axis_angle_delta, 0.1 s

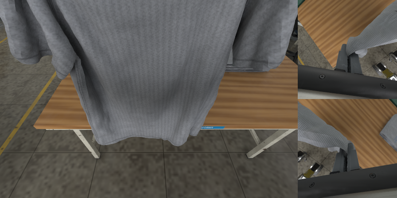R 405 -171 544, 51 20 -84, 74 -60 31, 3. L 402 203 543, 51 -20 -84, -73 -61 -30, 3. Base. Head 0 48. Camera 119 0 527, 67 0 -74, 0 -100 0

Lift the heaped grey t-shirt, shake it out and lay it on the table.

right position: -0.5 0.0 -3.6; rotation: 0.29 0.80 -0.53 6.3; gripper: 0.2
left position: -0.5 0.0 -3.6; rotation: -0.25 0.81 0.53 6.2; gripper: 0.0
base: 0.0 0.0 0.0
